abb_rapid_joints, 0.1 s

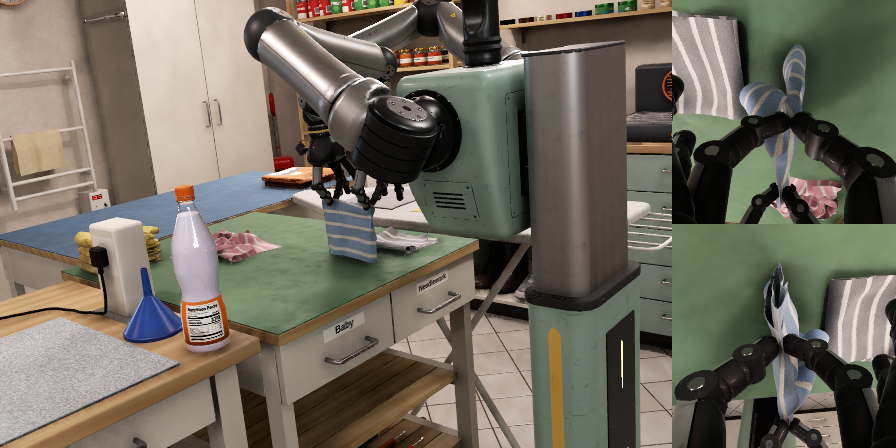R joints 128 15 -126 94 -66 36 -105, 543 -111 1005, -5 -5 -100, -1 -100 5, 0, tips 0 -12 144, 23 78 145, 0 5 147, -23 77 145. L joints 122 -4 -101 105 -70 16 109, 428 -112 1002, 19 -5 -98, 2 100 -5, 0, tips 0 14 144, 23 -77 145, 0 -3 144, -23 -77 145. Torso joints 685. Base. Camera -604 1096 1347, 67 -70 -24, -74 -67 -10
T_ROB_R: MoveAbsJ [127.6,14.8,-126.2,94.4,-66.3,35.8,-105.4], vmax, fine, tool0;
T_ROB_R: g_MoveTo 0.0;
T_ROB_R: Set_thumb [0.0,-12.3,144.3];
T_ROB_R: Set_index [23.0,78.5,145.2];
T_ROB_R: Set_middle [0.0,5.3,147.0];
T_ROB_R: Set_ring [-23.0,77.4,145.0];
T_ROB_L: MoveAbsJ [121.7,-3.5,-100.9,104.7,-70.1,16.0,108.8], vmax, fine, tool0;
T_ROB_L: g_MoveTo 0.0;
T_ROB_L: Set_thumb [0.0,14.0,143.8];
T_ROB_L: Set_index [23.0,-77.4,144.9];
T_ROB_L: Set_middle [0.0,-3.1,144.3];
T_ROB_L: Set_ring [-23.0,-77.4,145.1];
Set_torso [685.0];
Set_base [0.0,0.0,0.0];

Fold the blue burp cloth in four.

T_ROB_R: MoveAbsJ [126.0,10.5,-125.2,91.6,-66.7,36.3,-103.7], vmax, fine, tool0;
T_ROB_R: Set_thumb [0.0,-2.0,140.0];
T_ROB_R: Set_index [23.0,78.4,145.3];
T_ROB_R: Set_middle [0.0,-12.0,137.4];
T_ROB_R: Set_ring [-23.0,78.1,145.0];
T_ROB_L: MoveAbsJ [120.7,1.7,-101.2,110.1,-69.3,13.7,108.6], vmax, fine, tool0;
T_ROB_L: Set_thumb [0.0,5.8,140.6];
T_ROB_L: Set_index [23.0,-78.1,144.9];
T_ROB_L: Set_middle [0.0,8.0,139.0];
T_ROB_L: Set_ring [-23.0,-77.5,145.0];
Set_base [-0.1,-0.3,0.0];
